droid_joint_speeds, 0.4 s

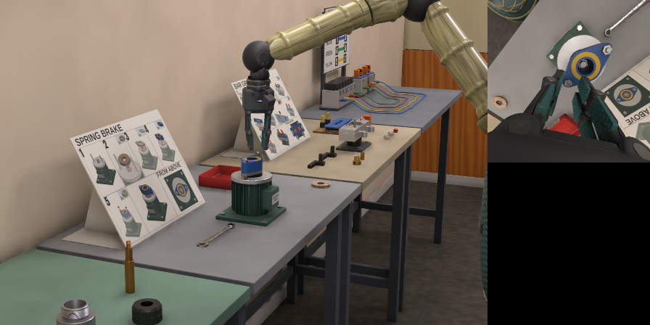R joints 147 22 28 91 -34 -69 101, 780 -192 198, 1 1 -100, 95 30 1, 26. Torso joints 490. Camera 414 1890 680, 18 -95 -25, -98 -19 0

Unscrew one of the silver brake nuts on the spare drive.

[-0.03, 0.01, 0.00, 0.05, -0.04, 0.06, 0.03, 0.80, -0.001]
